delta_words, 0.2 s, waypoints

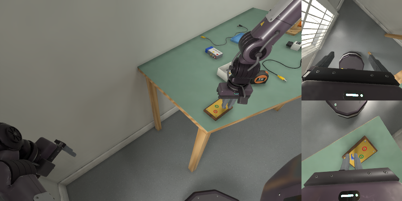R 269 553 397, 0 100 2, -100 -1 9, 13. L -339 450 118, 0 100 0, 42 0 91, 110. Base. Camera 595, -9 77 63, 99 12 0

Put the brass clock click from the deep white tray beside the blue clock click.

R up 13 tipnear 1 L right 0 tipaway 0
